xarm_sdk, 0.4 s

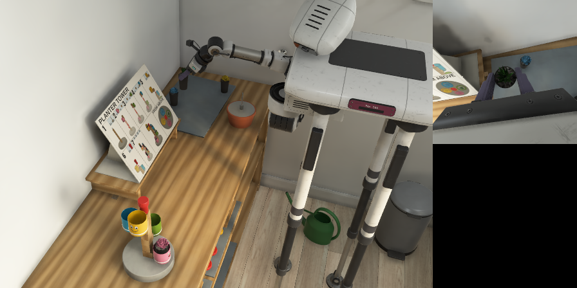R 740 -290 1030, 65 0 -76, 0 -100 0, 43. Base. Camera 129 1384 2164, 19 -73 -66, -96 -29 4
arm.set_servo_cartesian([739.7, -290.3, 1029.7, 179.7, -40.3, 0.1])
arm.set_gripper_position(335)
base.move(0.0, 0.0, 0.0)

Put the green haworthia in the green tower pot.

arm.set_servo_cartesian([698.4, -188.9, 1048.5, 179.9, -40.0, 18.0])
arm.set_gripper_position(290)
